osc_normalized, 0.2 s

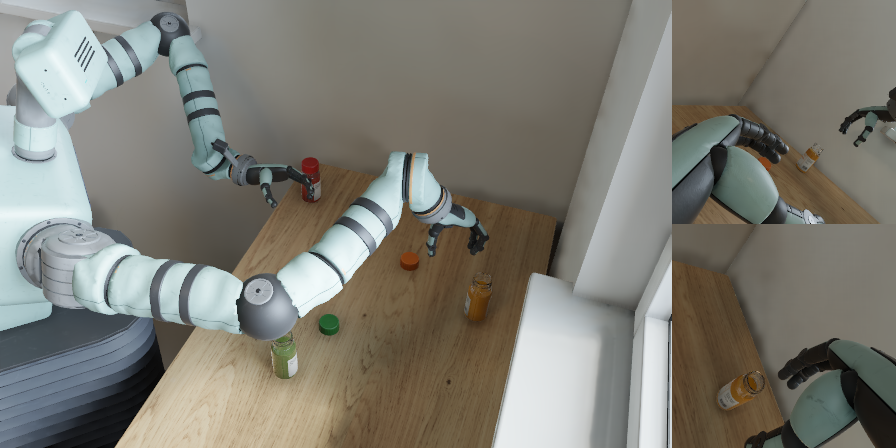R 711 -362 190, -1 0 -100, 97 -24 -1, 58, tips 12 4 105, 18 75 106, 4 74 105. L 525 -81 154, 3 -99 -12, -100 -3 0, 62, tips 12 -2 104, 17 -77 105, 4 -77 105. Camera 190 -1030 997, 30 67 -67, 91 -41 0

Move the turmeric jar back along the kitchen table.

done
